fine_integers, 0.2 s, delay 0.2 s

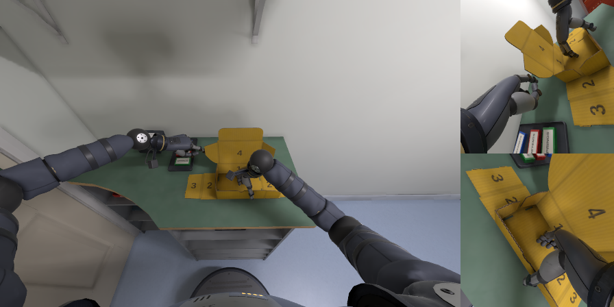R 458 -82 882, -29 -12 -95, 88 36 -31, 84, tips 15 -3 125, 21 96 125, 4 96 125, -13 96 122, -27 97 106. L 591 151 958, 24 -19 -95, -31 92 -26, 0, tips 33 -78 95, 29 -110 121, 6 -40 64, -10 -38 59, -22 -37 54. Base. Head -2 47. Camera 126 -3 1462, 68 -3 -73, -4 -100 0
45844,-8231,88205,-16362,-24378,3881,8387,1514,-294,12478,2105,9633,12523,422,9554,12520,-1252,9649,12153,-2743,9694,10607,59070,15079,95772,-5015,28669,-3421,0,3261,-7789,9475,2902,-11022,12107,554,-3999,6404,-979,-3777,5876,-2201,-3719,5404,0,0,0,-405,8215

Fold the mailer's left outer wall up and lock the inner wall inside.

45527,-8647,86845,-16214,-24055,4513,8607,1529,-51,12372,2006,9136,12614,335,10833,12511,-1255,9683,12153,-2735,9705,10660,54227,20380,93659,-4403,29943,-2773,0,3269,-7780,9479,2914,-10994,12097,552,-4001,6396,-978,-3763,5850,-2137,-3749,5446,5,0,-1,-413,8215
